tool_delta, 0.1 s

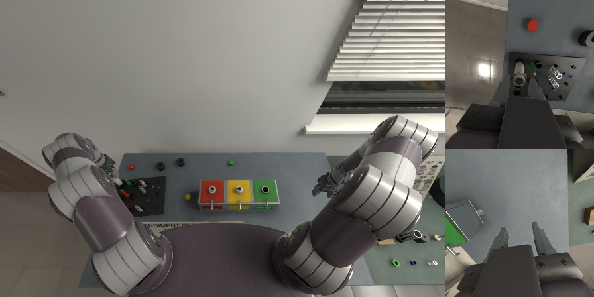R 426 788 316, 0 100 1, 99 1 -11, 52. L -529 825 421, 1 100 -1, 100 -1 0, 40. Base. Head 0 55. Camera 1738, 0 82 57, 100 0 0

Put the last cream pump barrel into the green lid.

R500500500500500500500 L500501500500500500479 B500500500 E501500
